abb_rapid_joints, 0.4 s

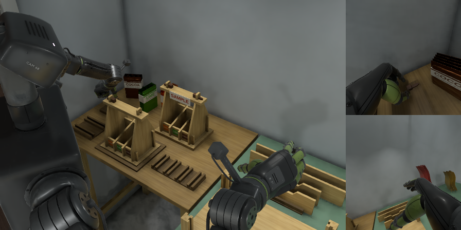R joints 25 58 0 129 -114 53 -117, 475 -208 446, 36 76 -55, 92 -18 35, 96, tips 15 -12 123, 21 106 124, 4 106 125, -13 107 122, -28 104 102. L joints 49 76 -87 57 55 -58 132, 325 759 53, 21 14 -97, 54 -84 -1, 14, tips 15 -27 124, 15 -67 126, 6 -44 74, -10 -40 66, -21 -39 59. Torso joints 470. Base. Camera 79 -703 1027, 28 75 -60, 93 -37 -4
T_ROB_R: MoveAbsJ [24.6,57.9,0.3,128.8,-113.6,53.4,-116.7], vmax, fine, tool0;
T_ROB_R: g_MoveTo 96.0;
T_ROB_R: Set_thumb [14.9,-12.0,123.1];
T_ROB_R: Set_index [21.1,105.6,124.2];
T_ROB_R: Set_middle [3.9,106.2,125.3];
T_ROB_R: Set_ring [-12.5,106.7,121.6];
T_ROB_R: Set_little [-28.1,104.4,102.2];
T_ROB_L: MoveAbsJ [49.3,76.0,-87.1,57.2,55.2,-57.7,132.2], vmax, fine, tool0;
T_ROB_L: g_MoveTo 14.0;
T_ROB_L: Set_thumb [14.8,-26.5,124.4];
T_ROB_L: Set_index [15.3,-67.2,125.8];
T_ROB_L: Set_middle [6.1,-43.9,74.0];
T_ROB_L: Set_ring [-9.8,-40.2,65.7];
T_ROB_L: Set_little [-21.5,-39.2,59.4];
Set_torso [469.8];
Set_base [0.0,0.0,0.0];

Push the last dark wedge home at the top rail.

T_ROB_R: MoveAbsJ [24.4,58.0,0.4,128.9,-113.6,53.4,-116.6], vmax, fine, tool0;
T_ROB_L: MoveAbsJ [50.6,72.1,-91.9,51.1,57.7,-54.2,131.7], vmax, fine, tool0;
T_ROB_L: g_MoveTo 14.1;
T_ROB_L: Set_thumb [15.0,-26.5,124.4];
T_ROB_L: Set_index [15.1,-67.5,125.8];
T_ROB_L: Set_middle [5.7,-43.8,73.6];
T_ROB_L: Set_ring [-9.8,-40.2,65.6];
T_ROB_L: Set_little [-21.0,-39.0,59.4];
